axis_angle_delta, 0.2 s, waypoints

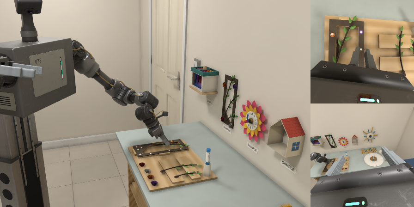R 421 -404 605, 84 51 -19, 54 -83 15, 110. L 554 339 75, 51 24 -83, 43 -90 0, 17. Base. Camera 951 -979 770, -31 89 -33, 94 33 0

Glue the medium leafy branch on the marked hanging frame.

right position: 0.0 0.0 0.0; rotation: 0.21 -0.67 0.71 0.1
left position: 3.1 -3.8 0.0; rotation: 0.00 0.00 1.00 3.0
base: 0.0 0.0 0.0
